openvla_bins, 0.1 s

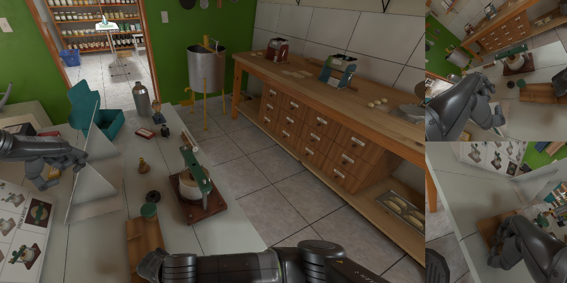R -162 399 559, 0 78 63, -85 -33 41, 17, tips 17 25 106, 17 70 107, 6 43 74, -10 40 66, -22 39 60. L -340 87 461, 0 78 62, -56 52 -65, 18, tips 17 -24 106, 17 -70 108, 6 -44 74, -10 -40 66, -22 -39 59. Base. Camera 666, 0 -79 -62

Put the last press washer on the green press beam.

128 128 128 128 128 128 36 128 128 128 129 126 127 128 128 128 128 128 128 128 128 128 128 128 128 128 128 128 48 128 128 128 128 128 128 128 128 128 128 128 128 128 128 128 128 128 128
